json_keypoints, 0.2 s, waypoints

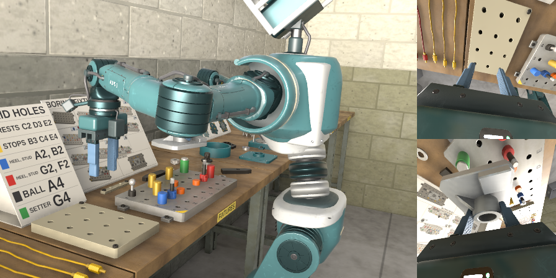R 386 -47 168, 17 46 -87, -94 35 0, 56. L 330 409 167, 0 1 -100, 0 -100 -1, 50. Base. Camera -266 1133 431, 42 -89 -20, -90 -44 6
{"right": {"points": [365.1, -102.1, 272.0, 421.3, -60.3, 167.5, 350.4, -33.5, 167.6]}, "left": {"points": [329.6, 408.7, 286.8, 329.6, 374.4, 166.5, 329.8, 444.5, 167.0]}, "base": [0.0, 0.0, 0.000]}

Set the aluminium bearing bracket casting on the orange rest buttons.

{"right": {"points": [336.1, -51.5, 273.2, 380.6, 0.9, 169.4, 315.7, 14.3, 169.5]}, "left": {"points": [329.1, 408.9, 287.1, 329.3, 374.6, 166.9, 329.5, 444.7, 167.3]}}
